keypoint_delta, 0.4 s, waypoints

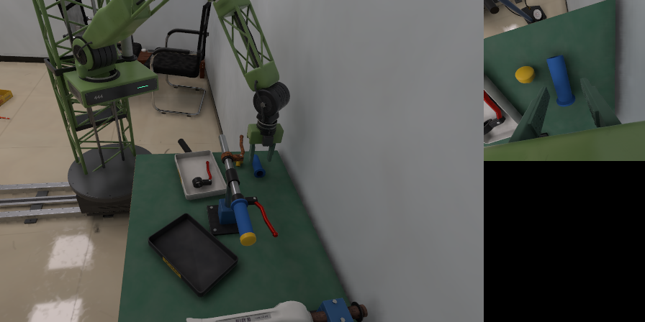R 142 647 815, 1 100 0, 98 -1 21, 56. Camera 694, 8 63 77, 99 -12 0

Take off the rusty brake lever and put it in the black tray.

R501407460487498499508500503
